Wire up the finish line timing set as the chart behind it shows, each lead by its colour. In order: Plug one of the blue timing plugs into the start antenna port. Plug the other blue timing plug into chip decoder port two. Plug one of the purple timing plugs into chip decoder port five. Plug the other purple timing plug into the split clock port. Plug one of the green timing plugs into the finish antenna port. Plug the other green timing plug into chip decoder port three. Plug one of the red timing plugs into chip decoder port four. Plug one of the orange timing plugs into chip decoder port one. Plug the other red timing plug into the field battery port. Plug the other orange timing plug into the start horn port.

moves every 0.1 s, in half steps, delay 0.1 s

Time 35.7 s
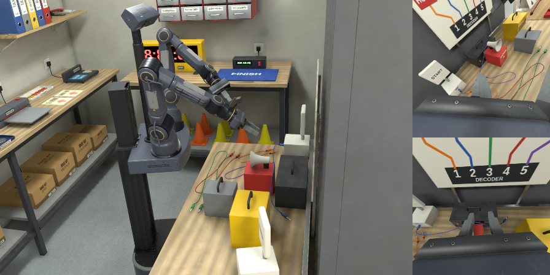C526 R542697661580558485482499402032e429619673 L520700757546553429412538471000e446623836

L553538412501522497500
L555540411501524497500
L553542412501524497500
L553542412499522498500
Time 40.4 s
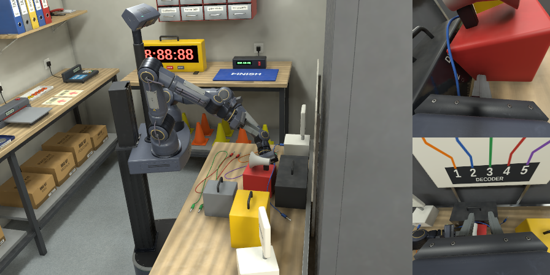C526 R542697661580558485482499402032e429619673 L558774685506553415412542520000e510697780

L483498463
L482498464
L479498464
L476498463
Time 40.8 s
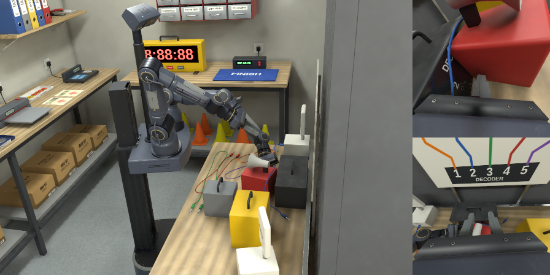C526 R542697661580558485482499402032e429619673 L558774680507553415412543520000e509698776

L476498463
L473498462
L476498466
L477498467
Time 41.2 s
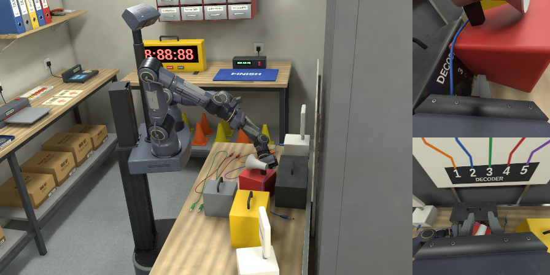C526 R542697661580558485482500402032e429619673 L556774675507553415412543520000e508699772

L478498469
L479498475
hold
hold
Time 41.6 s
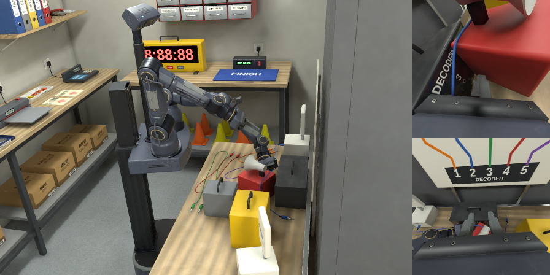C526 R542697661580558485482500402032e429619673 L556774672507553415412543520000e507700770

hold
hold
L485494502
L488486511
L490466515498504501500
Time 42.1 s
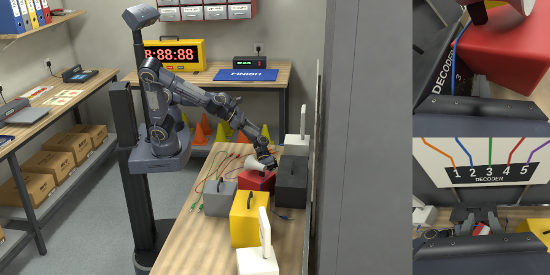C526 R542697661580558485482500402032e429619673 L555774673506553415412542520000e507699771

L495448512
L498436508
L498432504
L498424501
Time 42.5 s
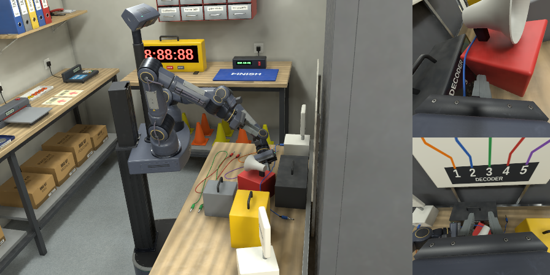C526 R542697661580558485482500402032e429619673 L555761674505552415412542521000e508688774

L497424502
L497428502
L499434503
L498448501
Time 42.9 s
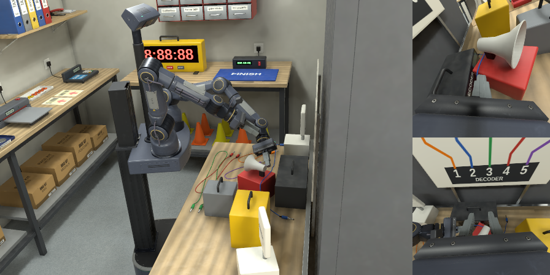C526 R542697661580558485482500402032e429619673 L555747674505552415412542521000e506677775

L498462501
L497478502
hold
hold
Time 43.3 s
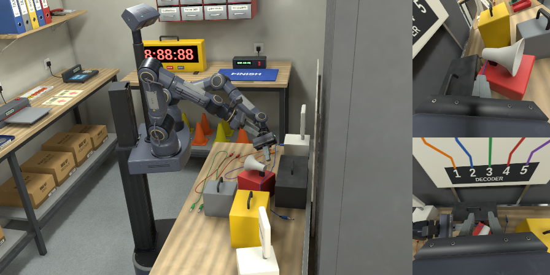C526 R542697661580558485482500402032e429619673 L555742674505552415412542521000e505674775

hold
hold
L497494518498494501532
L495488540499488503500
L495480563500482504500
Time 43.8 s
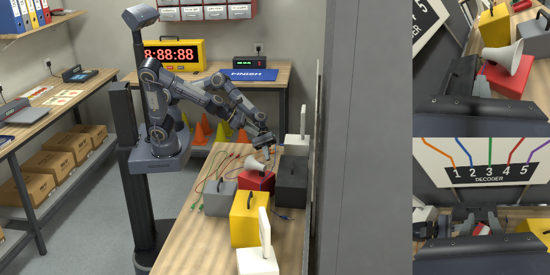C526 R542697661580558485482500402032e429619673 L554741678508552415411542517005e505671779

L492476578501478506500
L490472594501474506500
L488470604500470507500
L487470609501468509500
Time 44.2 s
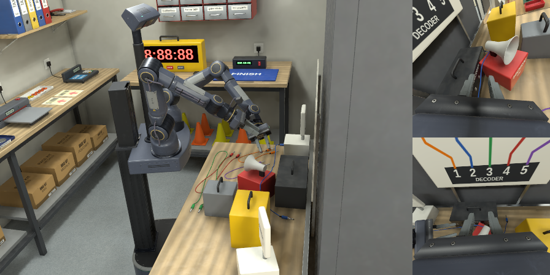C526 R542697661580558485482500402032e429619673 L553735696521553418407537500032e504660798

L488470611501468509500
L488470606500470507500
L489470608498470508500
L488470611498468508500
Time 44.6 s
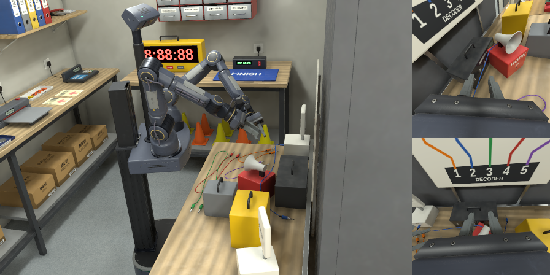C526 R542697661580558485482500402032e429619673 L551729719536554424408532478032e498654821

L489470608498470508500
L489470608496470509500
L489468608495468507500
L488470606495468507500
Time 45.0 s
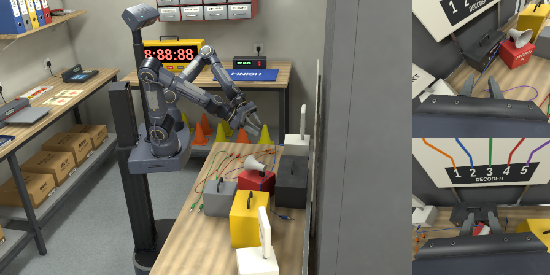C526 R542697661580558485482500402032e429619673 L548723742550555433413526457032e487651841

L488470606495468507500
L488470606495468507500
L489470608494468506500
L490468610494468506500
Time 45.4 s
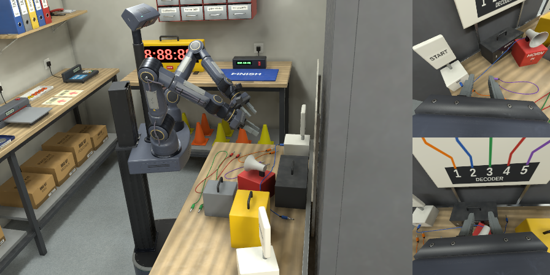C526 R542697661580558485482500402032e429619673 L546717765561556444425519437032e470645853

L489468608494468506500
L486468607494468506500
L486468607494468506500
L486470607493468504500
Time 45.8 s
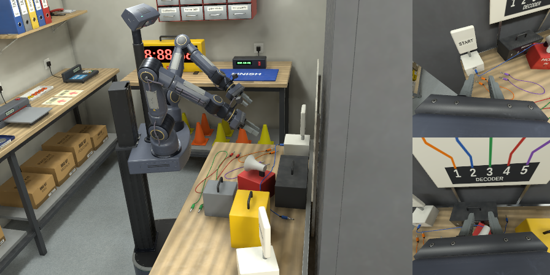C526 R542697661580558485482499402032e429619673 L543710788570557457441513421032e450634853

L486468612493466504500
L486470612493466504500
L486468612493464504500
L486468607492464502500
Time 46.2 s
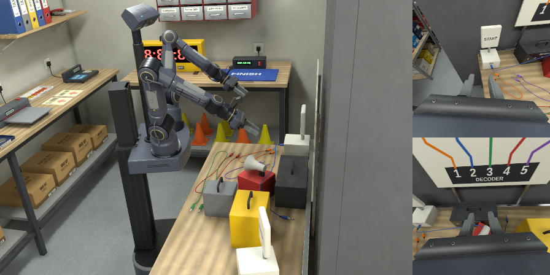C526 R542697661580558485482499402032e429619673 L541704812577557473462507408032e434625843

L486468607492466502500
L487472598492468502500
L488476583494472501500
L490484559496480500500
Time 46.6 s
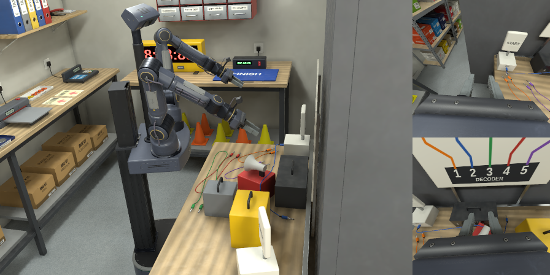C526 R542697661580558485482499402032e429619673 L538699832581557488484501401032e429618829

L493488536497486499500
L495494519
hold
L498498501
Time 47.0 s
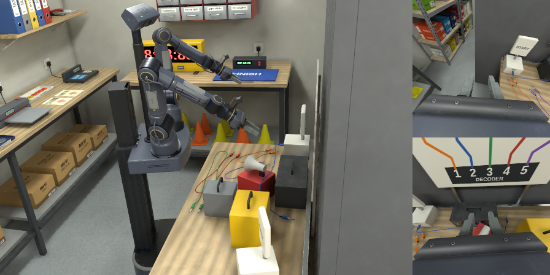C526 R542697661580558485482499402032e429619673 L538697837582557492490500400032e428617826

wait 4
L497500499
R497498499 L496500498
hold
L497500499
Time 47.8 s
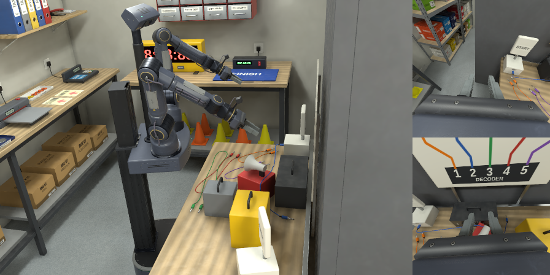C526 R542697661580558485482499402032e429619673 L538697837582557492490500400032e428617826

hold
hold
R499498498
R505496493497502499500
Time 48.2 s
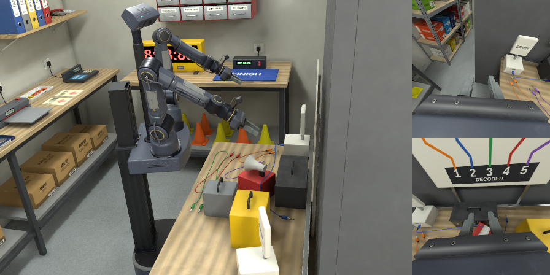C526 R542697661580558485482499402032e429619673 L538697837582557492490500400032e428618826

R517490481493504500500
R530484471487506498500
R540478458484510500500
R551474448480512502500
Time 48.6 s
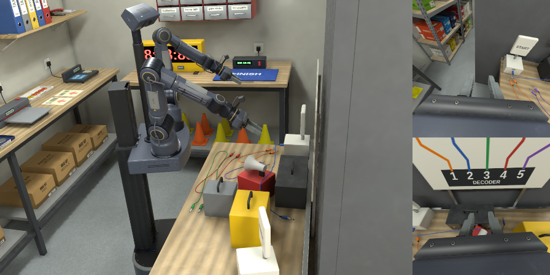C526 R546695657580556479479493403032e434620672 L538697837582557492490500400032e428618826

R556474437478514506500e551514480
R556476433479516508500e557520474
R555482427481518511500e561526469
R551490429484518516500e564532467
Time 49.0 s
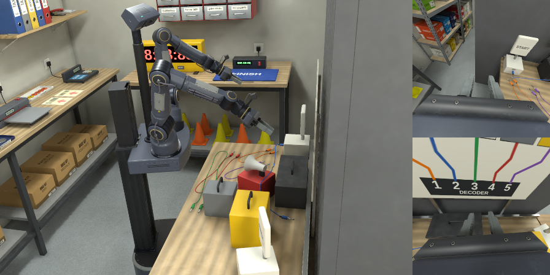C526 R559690643574556462469478407032e446624667 L538697837582557492490500400032e428617826

R542502429490518522500e565540465
R532512431496518525500e563546461
R523526436504516528500e561552458
R511538443513514530500e557556458
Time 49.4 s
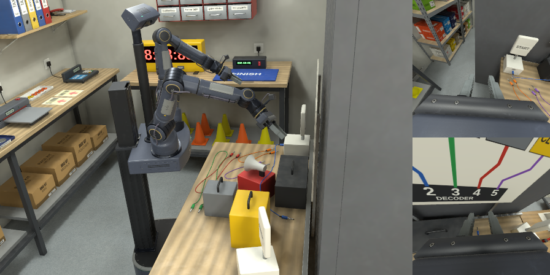C526 R567692628558565450463467413032e459634658 L538697837582557492490500400032e428617826

R500548452519510533500e551560457
R490554459526504533500e545564458 Le502498496
R484556468531500530500e537564460
R479556475534498527500e531564461
